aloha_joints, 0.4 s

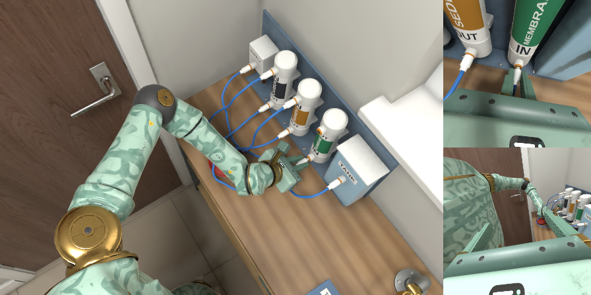R joints 28 44 -15 133 -75 75 -70, 309 -88 367, -21 98 -7, 98 21 3, 110. L joints 81 53 -117 104 15 -62 -52, 562 305 60, 81 8 -58, 11 -99 1, 14. Torso joints 330. Base. Camera 248 21 1103, 12 37 -92, 90 -43 -6
[1.413, 0.927, -2.050, 1.820, 0.258, -1.084, -0.901, 0.13, 0.483, 0.775, -0.256, 2.315, -1.308, 1.315, -1.217, 1.00, 0.330, 0.000, 0.000, 0.000]

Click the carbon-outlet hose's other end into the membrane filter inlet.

[1.439, 0.881, -2.070, 1.733, 0.264, -1.023, -0.908, 0.00, 0.489, 0.772, -0.262, 2.304, -1.310, 1.319, -1.222, 1.00, 0.330, 0.000, 0.000, 0.001]
